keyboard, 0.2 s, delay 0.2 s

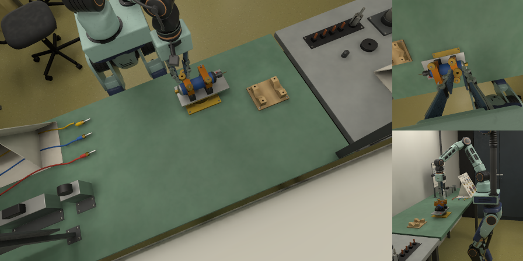R -113 603 435, 0 100 -1, -92 0 -40, 24. Base. Camera 789, -10 93 36, 99 11 0

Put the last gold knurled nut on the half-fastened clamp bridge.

> d20 r2 w29 q14 x23
